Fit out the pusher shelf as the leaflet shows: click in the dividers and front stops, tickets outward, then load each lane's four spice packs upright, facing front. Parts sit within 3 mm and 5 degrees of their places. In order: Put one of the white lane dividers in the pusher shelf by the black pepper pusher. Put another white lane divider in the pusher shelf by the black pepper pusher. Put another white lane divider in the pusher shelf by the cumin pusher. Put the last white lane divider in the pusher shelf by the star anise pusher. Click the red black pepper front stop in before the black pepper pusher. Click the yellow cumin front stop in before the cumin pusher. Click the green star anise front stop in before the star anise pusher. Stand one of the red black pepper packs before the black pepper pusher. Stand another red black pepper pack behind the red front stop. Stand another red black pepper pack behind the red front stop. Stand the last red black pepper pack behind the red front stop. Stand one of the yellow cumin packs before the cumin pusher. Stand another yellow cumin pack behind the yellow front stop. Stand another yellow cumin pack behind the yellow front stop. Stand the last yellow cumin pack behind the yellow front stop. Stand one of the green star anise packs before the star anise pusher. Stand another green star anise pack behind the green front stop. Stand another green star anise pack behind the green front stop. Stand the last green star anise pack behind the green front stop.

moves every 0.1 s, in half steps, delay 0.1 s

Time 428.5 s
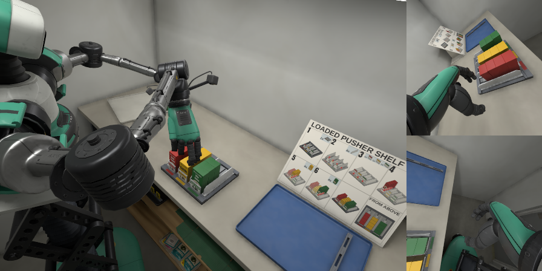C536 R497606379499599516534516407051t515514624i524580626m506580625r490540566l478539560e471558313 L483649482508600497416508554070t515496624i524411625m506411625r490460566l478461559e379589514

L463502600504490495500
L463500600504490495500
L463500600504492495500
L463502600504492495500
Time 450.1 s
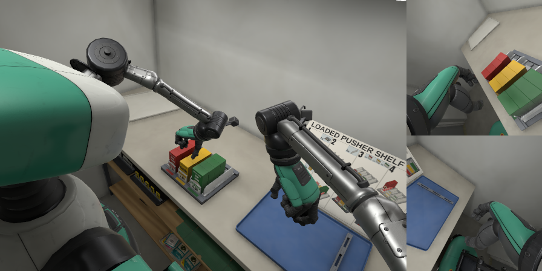C536 R555606336493599515568516428051t515514624i524580626m506580625r490540566l478539560e558558265 L497637417486599502557510419044t515483624i524424626m506425626r490460567l479461560e442556401

L578532541498526487500t500496500i500506500m500506500e524546502
L577532540496526488500t500496500i500506500m500506500e524552502
L573530538496526488500t500496500i500506500m500506500e518556504
Re500500500 L566528531497524490500t500496500i500506500m500506500e514556502
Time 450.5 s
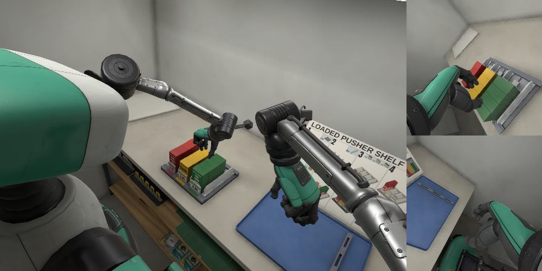C536 R555606336493599515568516428051t515514624i524580626m506580625r490540566l478539560e558558265 L514644426493600502542504409032t515479624i524432626m506432626r490460567l479461560e449565400

L551522524498518491500t500495500i500506500m500506500e512544499
L538516517500514493500t500495500i500506500m500506500e509534498
L524506512500508493500t500495500i500506500m500506500e507518500
L513504508499504496500t500495500i500506500m500506500e503504498
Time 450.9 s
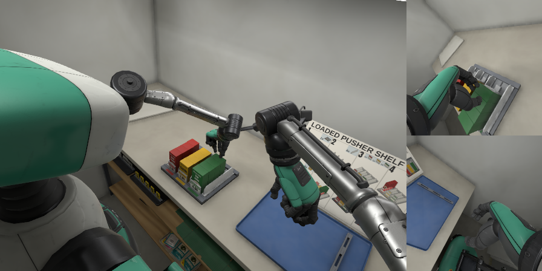C536 R555606336493599515568516428051t515514624i524580626m506580625r490540566l478539560e558558265 L525649432498600500529500404019t515474624i524439626m506440626r490460567l479461560e452575400

L507504502t500495500i500506500m500506500
L503500500502502499500t500495500i500507500m500506500
Lt500495500m500505499
Lt500495500
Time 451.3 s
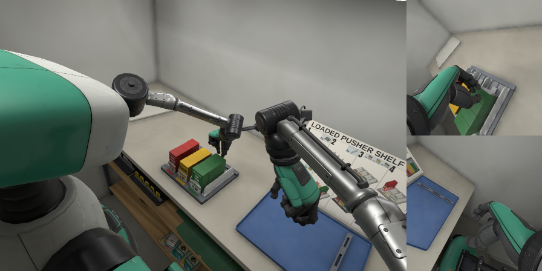C536 R555606336493599515568516428051t515514624i524580626m506580625r490540566l478539560e558559265 L527649433500600500527500404007t515468625i524446626m506447626r490460567l479461560e453576400

L500500500t500494500i499502499
Lt500494500
Lt500494500
Lt500498499
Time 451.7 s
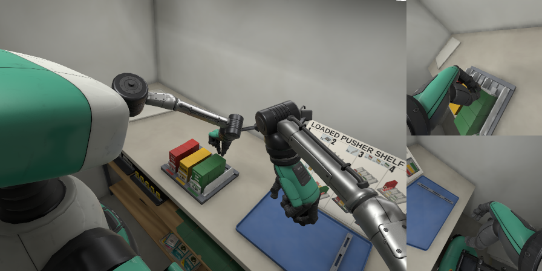C536 R555606336493599515568516428051t515514624i524580626m506580625r490540566l478539560e558559265 L528649433500600500526500404000t515462625i524450625m506450625r490460567l479461560e453576400

L500500500t500494498i499503499m500503499r500500498l500500499
L497510500498500501500t501489496i499506498m500505498r500500497l501500497
L496520498t501487495i498507497m500506497r500500497
L496522498t500496499i500502499m500501499r500500497l501499497
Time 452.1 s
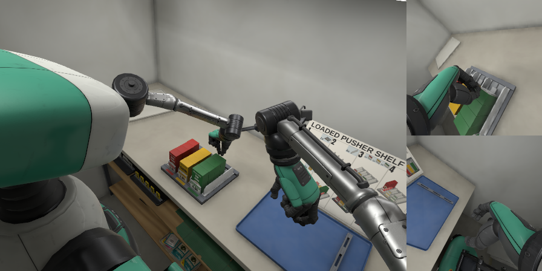C536 R555606336493599515568516428051t515514624i524580626m506580625r490540566l478539560e558559265 L527650433500600500526500404000t515459624i523450625m506451625r490460565l479461559e453577400

L499518498t500498499r500500497l501500497
L500514500r500500497l500499498
L500510500r500499498
L497506502
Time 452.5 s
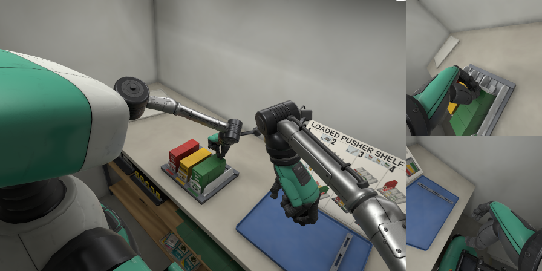C536 R555606336493599515568516428051t515514624i524580626m506580625r490540566l478539560e558559265 L527654432500600499526499404000t515459624i524450625m506450625r490460561l479461555e453579400

L494504502t500495498i499502499m500502499
L494504505t501490496i498504498m500504498r500499499
L495504504t501488496i498505498m500505498r500499498l500499498
L497504502r500499497
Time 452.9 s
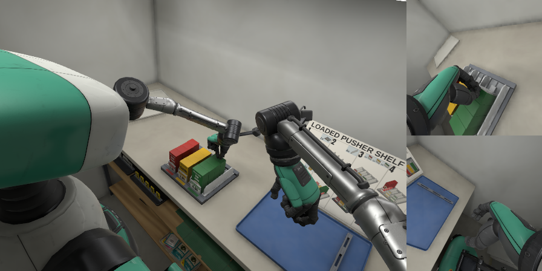C536 R555606336493599515568516428051t515514624i524580626m506580625r490540566l478539560e558559265 L527655433500600500526500404000t515459624i524451625m506451625r490459560l479460555e453579400

hold
L498496501r499499498l500499498e495508504
L498488501e492508506
L498476501r499499498
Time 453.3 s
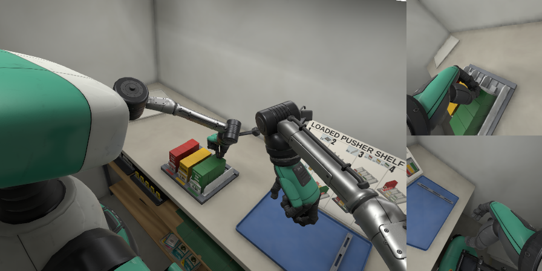C536 R555606336493599515568516428051t515514624i524580626m506580625r490540566l478539560e558559265 L526655433500600499526500404000t515458624i523450625m507451625r490458557l478459552e452580400

L498470501r500499499
L500468500
L502472499
L500480500
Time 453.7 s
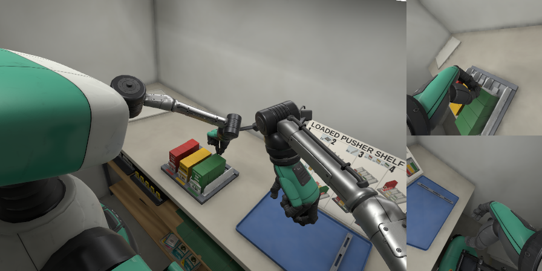C536 R555606336493599515568516428051t515514624i524580626m506580625r490540566l478539560e558558265 L526649433500600499526500404000t515458624i523450625m507451625r490457556l478458551e451578401

L498486501
L500492500t500497499i500502499m499501499r500499499l500499499
L500496500t500498500i500502500r500500501l500500501
Lt500499499i500501500m499500500r500501502l501501502
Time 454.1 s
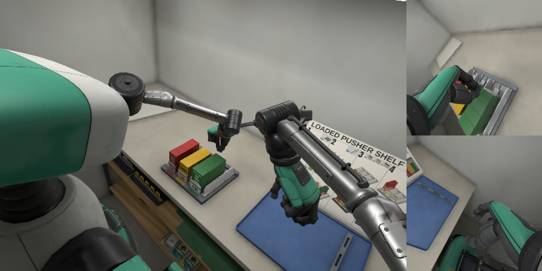C536 R555606336493599515568516428051t515514624i524580626m506580625r490540566l478539560e558558265 L526646433500600499527499404000t515458624i524450625m507451625r490457556l478458551e450577402

Lr500502503l501502503
Lt500498499i499502499r500501503
Ll500501502
Lm500501499
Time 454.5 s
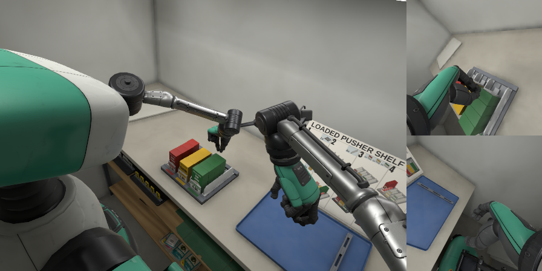C536 R555606336493599515568516428051t515514624i524580626m506580625r490540566l478539560e558558265 L526646433500600499526499404000t515460624i523452625m506451625r490458559l479460553e450577402

hold
L496500501
L476502508
L454506519
L433510527500498500500e444488532
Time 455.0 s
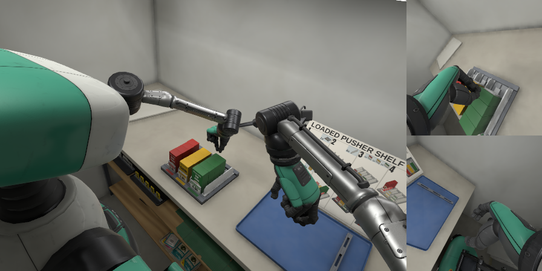C536 R555606336493599515568516428051t515514624i524580626m506580625r490540566l478539560e558558265 L524646434500600499526500404000t515460624i523453625m506451624r490458560l478460555e448576403

L416512531e431482534
L410510533i501498500e421488534
L411512531500500500500e417492529
L419512528
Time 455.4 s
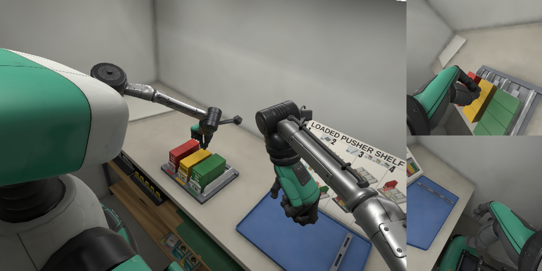C536 R555606336493599515568516428051t515514624i524580626m506580625r490540566l478539560e558558265 L507649440500600500527500404000t515460624i523453625m506451624r490458560l478460555e433573410

L428510524
L442508519
L456504515
L473502510
